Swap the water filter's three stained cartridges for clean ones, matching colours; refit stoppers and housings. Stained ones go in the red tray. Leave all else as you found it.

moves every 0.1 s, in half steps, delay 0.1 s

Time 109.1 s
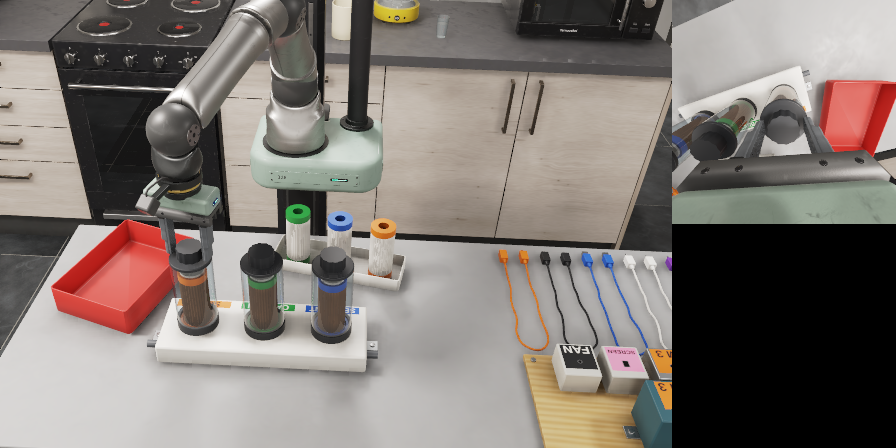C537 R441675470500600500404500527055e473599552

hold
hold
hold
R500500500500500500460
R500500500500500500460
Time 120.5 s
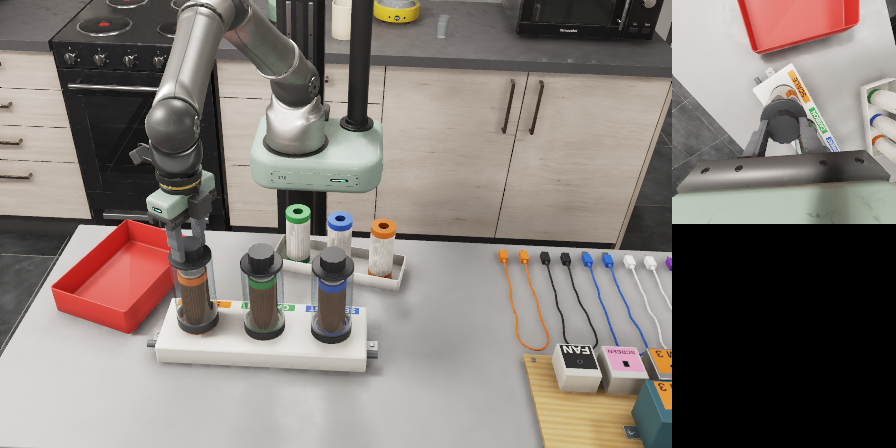C537 R441673470500600500530500595042e446599559

R500496500500392500500
R500496500500392500500
R500496500500392500500
R500496500500392500500
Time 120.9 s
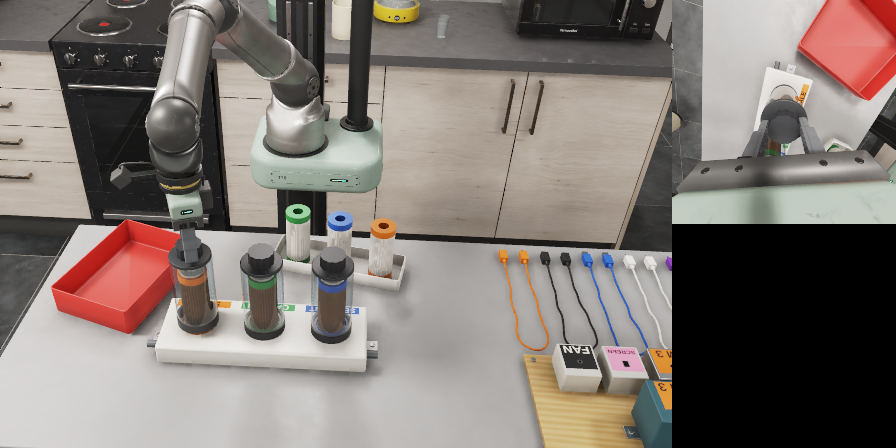C537 R441673470500600500449500586042e441601560

R500496500500392500500
R500496500500400500500
R500496500500410500500
R500498500500436500500e482514498
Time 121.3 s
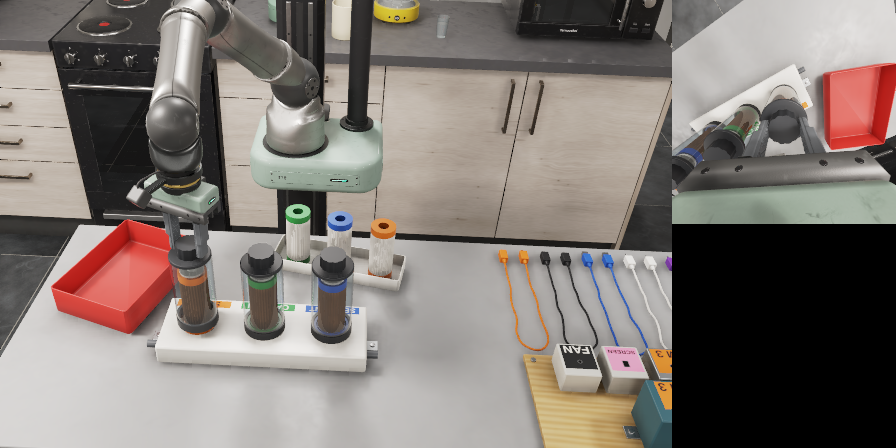C537 R441672470500600500406500534042e437603560

R500500500501472499500
hold
R503500500500500500500
hold
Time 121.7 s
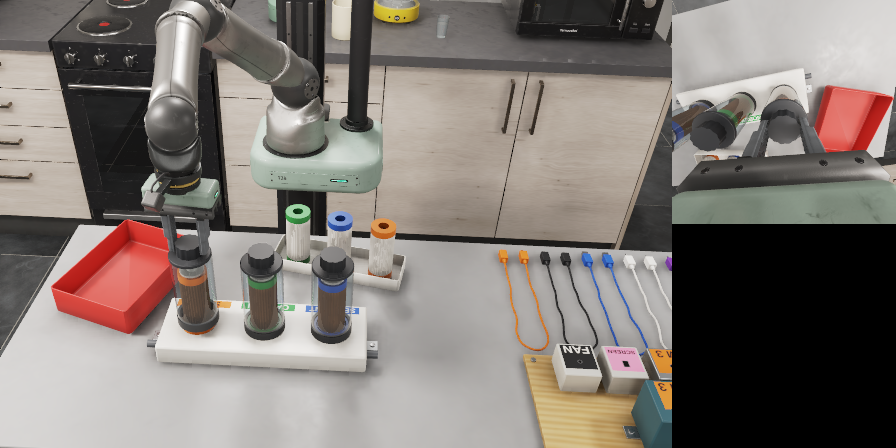C537 R441672470500600500401500514042e435605560

R500488500
R499468501
R500442500500506500500
R500416500500514500500
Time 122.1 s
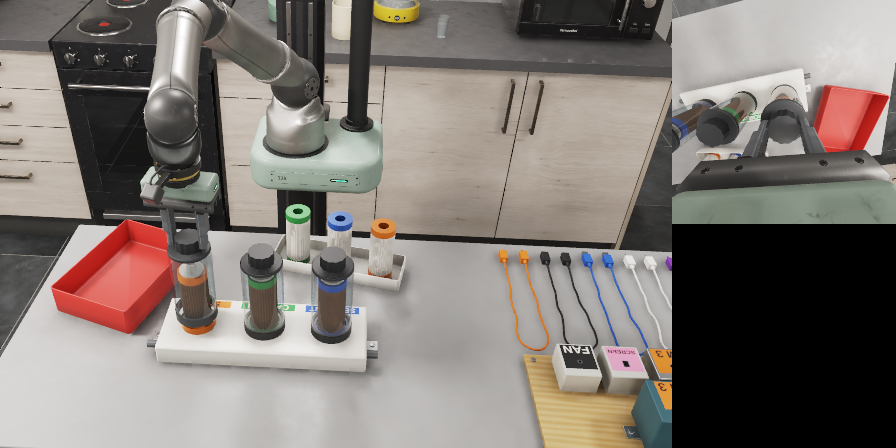C537 R441666470500600500401500516042e436604560

R501400501500522500500
R500394500500524500500
R503400509500524500500
R507416524500524500500
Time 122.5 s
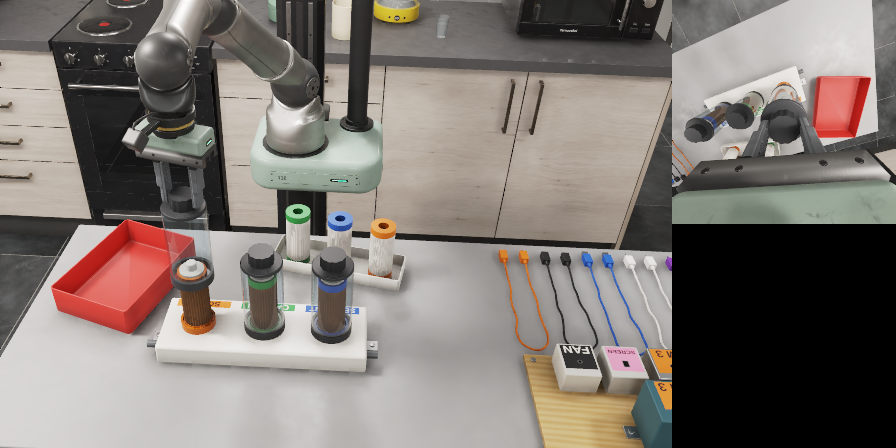C537 R441646470501600500405501531042e441601560

R511442548499524501500
R517478574500524500500
R522510593500524500500
R524532598500522500500
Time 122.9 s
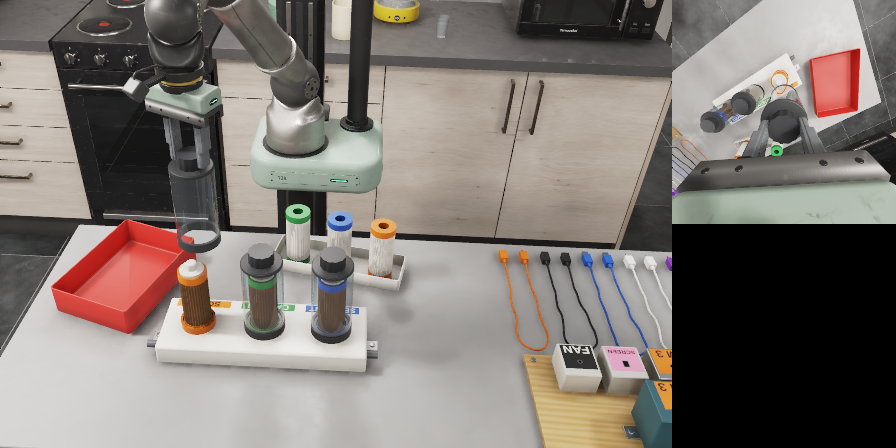C537 R444637486500600499414500550042e444587576

R524546595503522500500
R522554588503524500500e532456581
R521562584500524500500
R518568581500524500500
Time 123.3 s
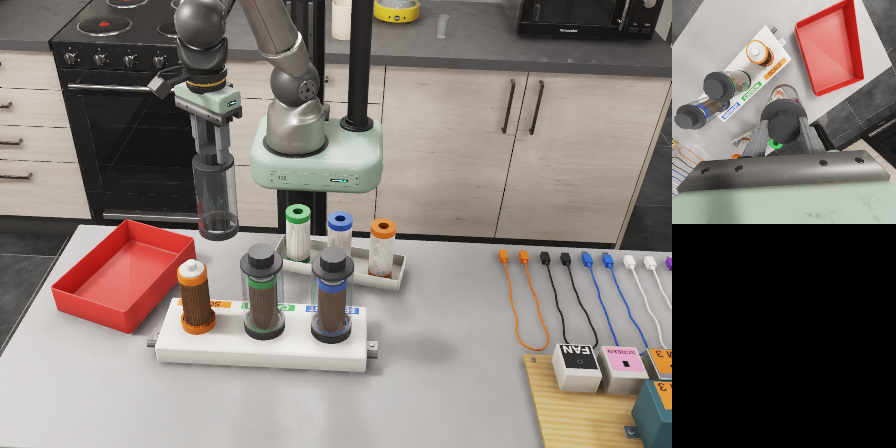C537 R449649506500600499424500565042e452576596

R518576569501524499500
R514586557501522499500
R510592544501522499500
R507594530501524501500
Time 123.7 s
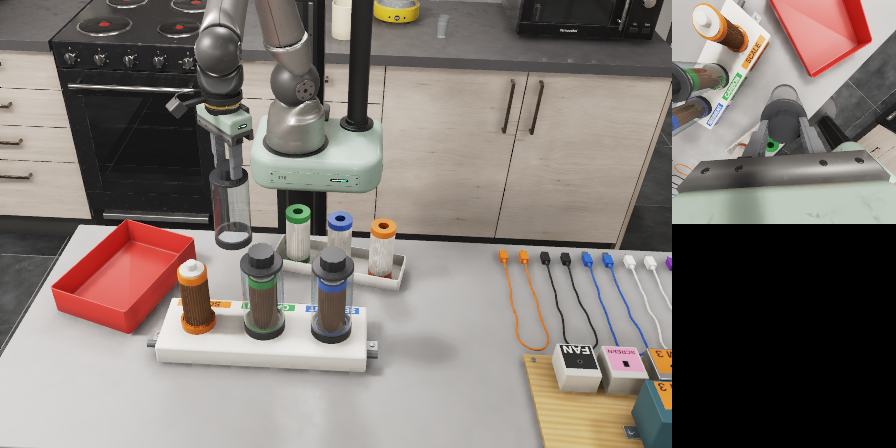C537 R452666518500600500435501576042e458573602

R503584514501524501500
R501562504500522500500
R501540501500520500500
R500526500500514500500
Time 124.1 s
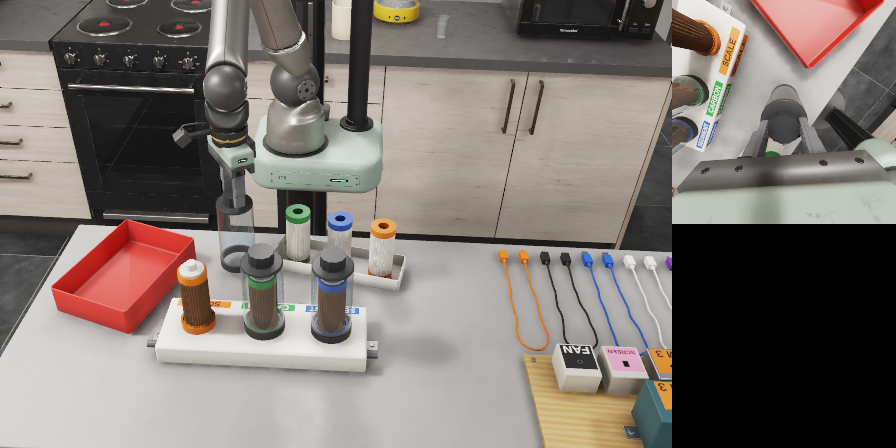C537 R452683521500600500450500587042e454575598

R500514500500506500500
hold
hold
hold
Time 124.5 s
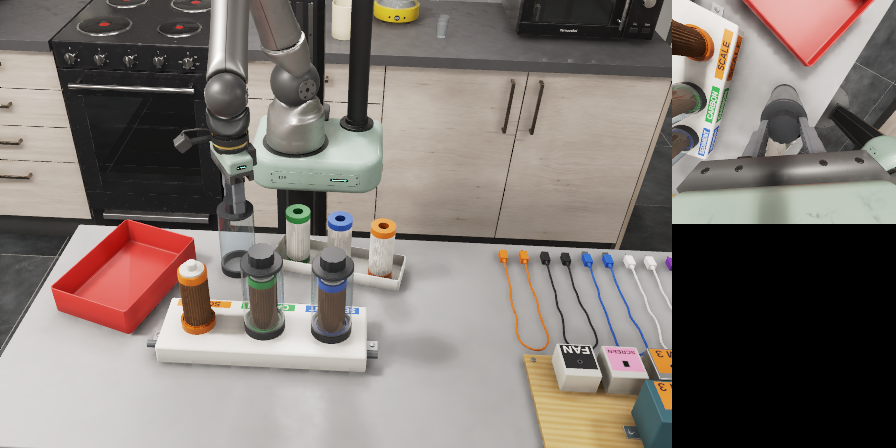C537 R452685521500600500454500589042e453576596

R500502500500500500530
hold
hold
hold
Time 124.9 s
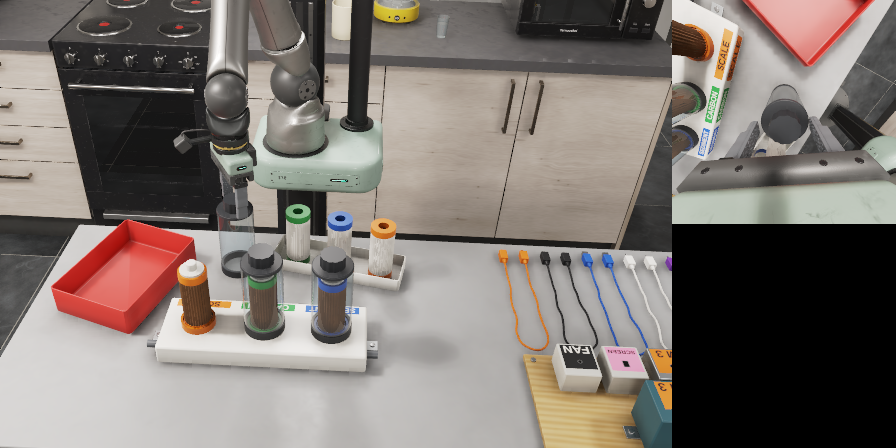C537 R452686521500600500454500589072e453576596

R500490500500508500500
R500472500500524500500
R499460493500534500500
R494458480500536500500
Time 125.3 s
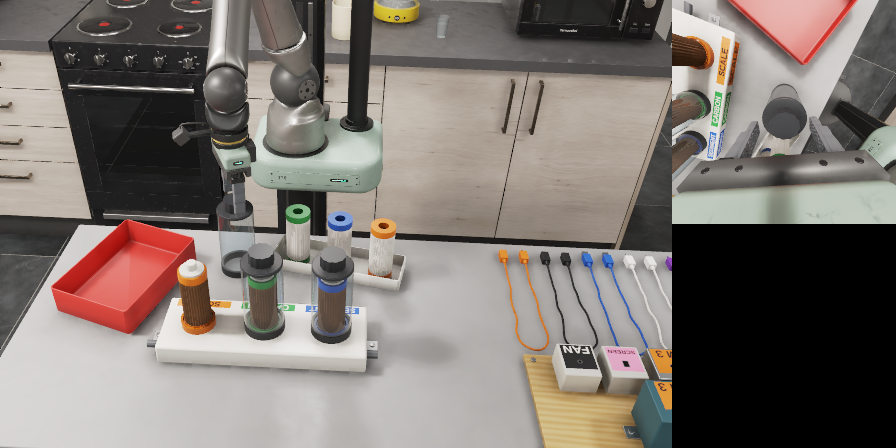C537 R452680521500600500469500595072e456575598

R488464456500534500500
R483470429500536500500
R479480411501536499500
R476488402500536500500
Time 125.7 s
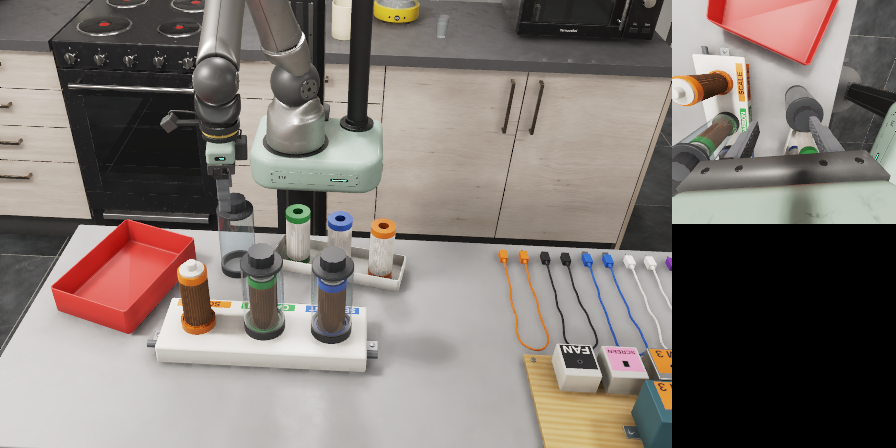C537 R450674509500600500493500600072e454577593

R475490401499536501500
R476494399500536500500
R476498402500536500500
R478504409499534501500
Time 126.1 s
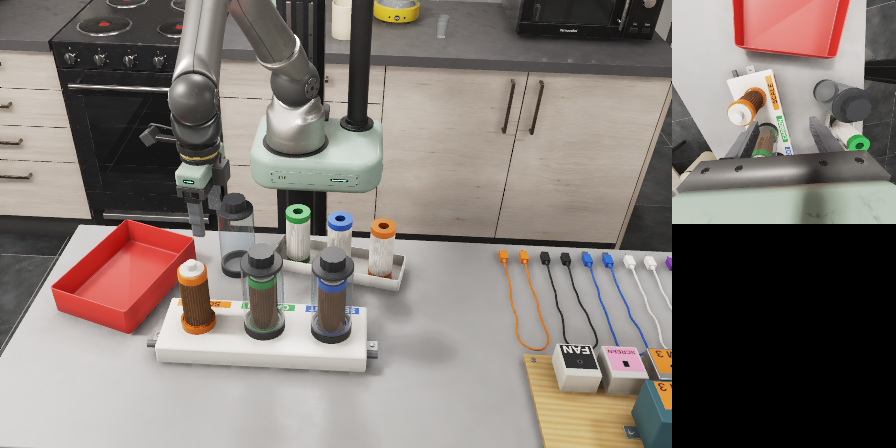C537 R444672484500600501525499597072e446590571

R481510424499534501500
R485520439499536501500
R490532462497536500500
R496546484499536499500e493520482
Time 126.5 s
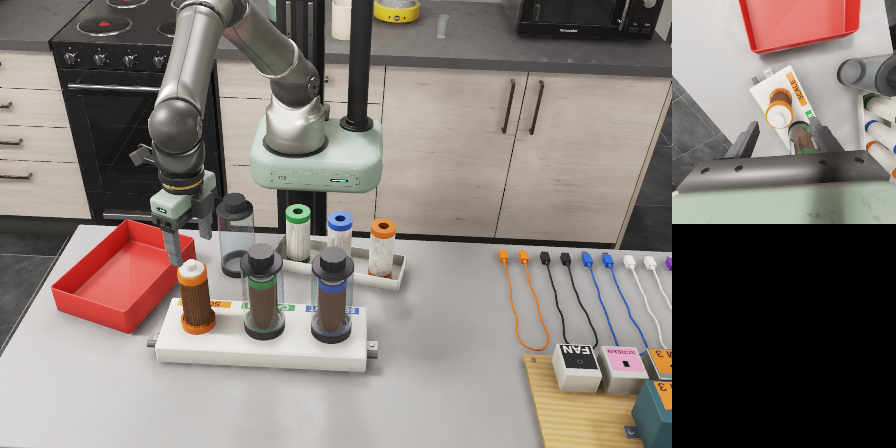C537 R441677470500600500550500586072e446599559

R500554497500536500500e494514489
R500558500500536500500
R500550500499530501500
R500538500500518500500
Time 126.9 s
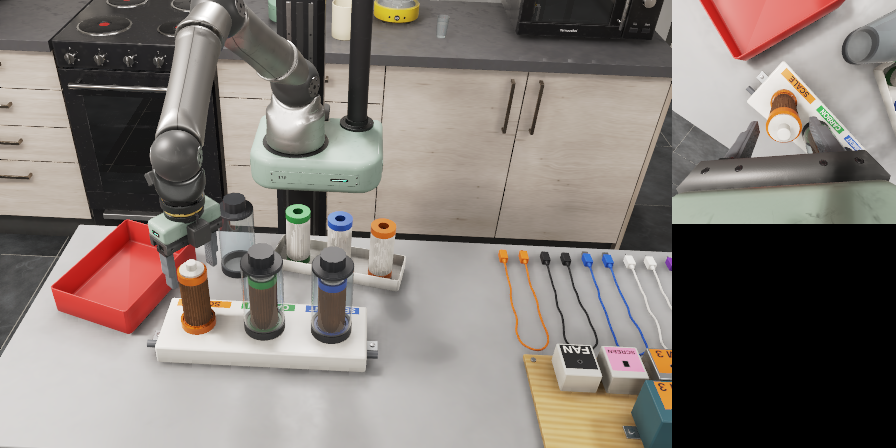C537 R441689470500600500571500570072e446602556

R500524500500510500500
hold
hold
R500500500
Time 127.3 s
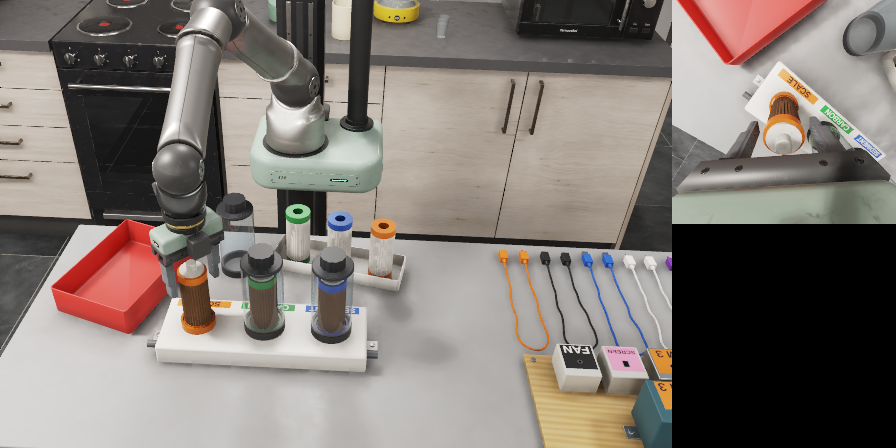C537 R441692470500600500574500567072e446603555

hold
R500500500500500500470
hold
hold
hold
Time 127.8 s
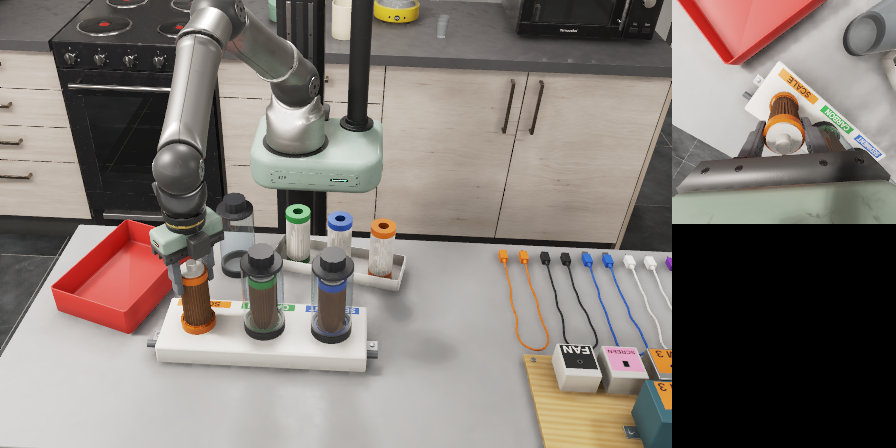C537 R441692470500600500574500567049e446603555

R500492500500506500500
R500476500500520500500
R500460500500532500490
R500450500500534500500
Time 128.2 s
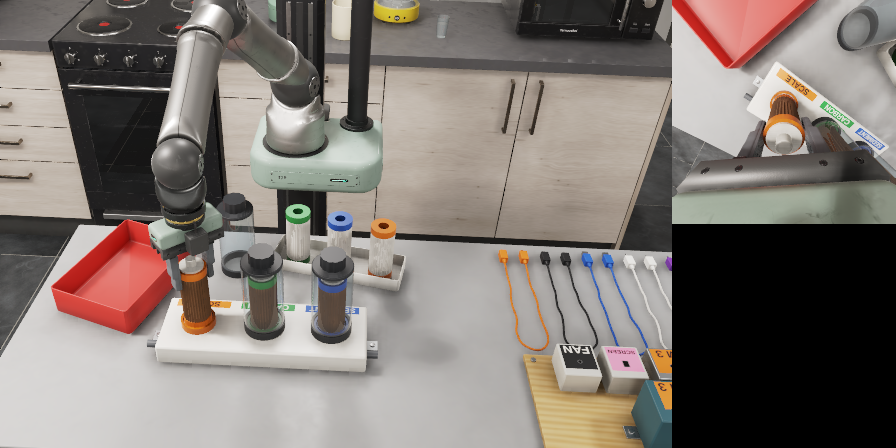C537 R441687470500600500583500556049e447601556

R491450503500534500500
R477458511500534500500
R457472520500534500500
R435482528500534500500
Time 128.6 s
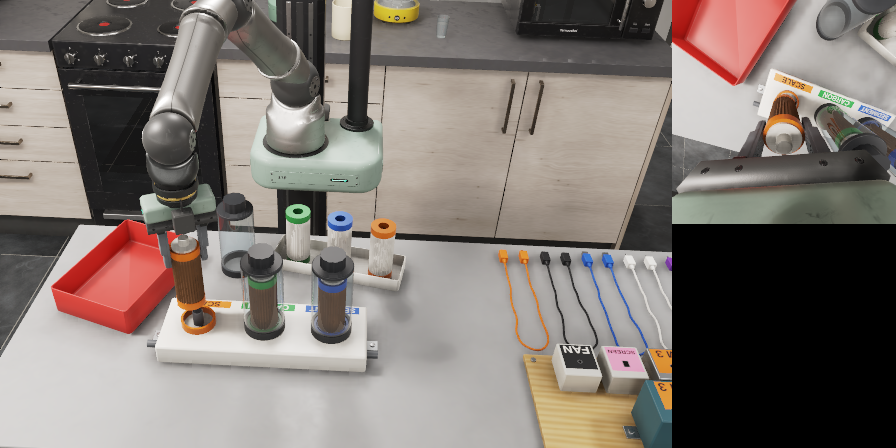C537 R436678472500600500595500532049e448598559

R422492532500532500500
R418498534500532500500
R419502535500534500500
R419506535500534500500
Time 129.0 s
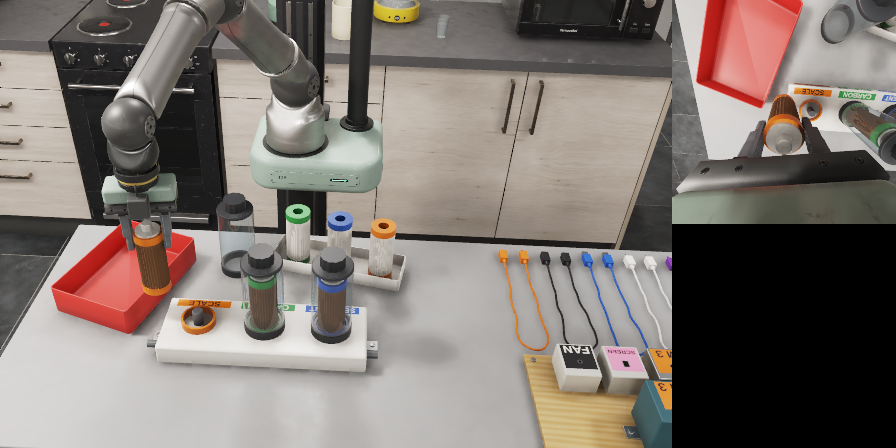C537 R418677479500600500600500506049e443597564

R428512532500532500500
R440516525500532500500
R457518517501534501500
R474518511501534501500
